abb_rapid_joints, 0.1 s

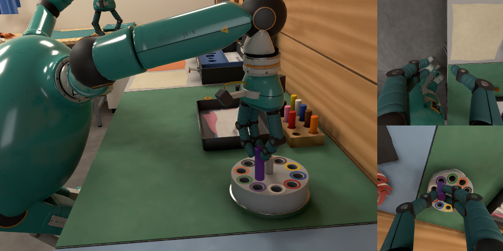R joints 113 142 -84 67 105 -102 -123, 167 -753 133, 1 1 -100, 25 97 1, 7, tips 0 -13 145, 12 11 146, -12 12 146. L joints 145 85 -70 108 -58 112 17, 426 245 232, 1 0 -100, 71 -71 0, 42, tips 0 30 146, 12 -29 147, -12 -29 146. Torso joints 298. Base. Camera -277 -1098 433, 58 71 -40, 75 -65 -7
T_ROB_R: MoveAbsJ [113.1,142.4,-84.2,67.0,105.4,-101.6,-123.1], vmax, fine, tool0;
T_ROB_R: g_MoveTo 7.4;
T_ROB_R: Set_thumb [0.0,-13.0,144.6];
T_ROB_R: Set_index [11.5,11.1,145.9];
T_ROB_R: Set_middle [-11.5,11.8,146.2];
T_ROB_L: MoveAbsJ [144.8,85.2,-70.3,107.9,-57.9,112.4,17.3], vmax, fine, tool0;
T_ROB_L: g_MoveTo 41.9;
T_ROB_L: Set_thumb [0.0,30.0,145.5];
T_ROB_L: Set_index [11.5,-29.0,146.7];
T_ROB_L: Set_middle [-11.5,-29.0,146.5];
Set_torso [297.7];
Set_base [0.0,0.0,0.0];

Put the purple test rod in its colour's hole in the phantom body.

T_ROB_R: MoveAbsJ [113.8,142.6,-85.3,66.8,105.9,-101.3,-123.9], vmax, fine, tool0;
T_ROB_R: g_MoveTo 0.0;
T_ROB_R: Set_thumb [0.0,-2.0,139.6];
T_ROB_R: Set_index [11.5,3.1,142.8];
T_ROB_R: Set_middle [-11.5,2.1,142.3];
T_ROB_L: g_MoveTo 42.0;
T_ROB_L: Set_thumb [0.0,30.2,145.5];
T_ROB_L: Set_index [11.5,-29.3,146.7];
Set_base [0.0,0.1,0.0];
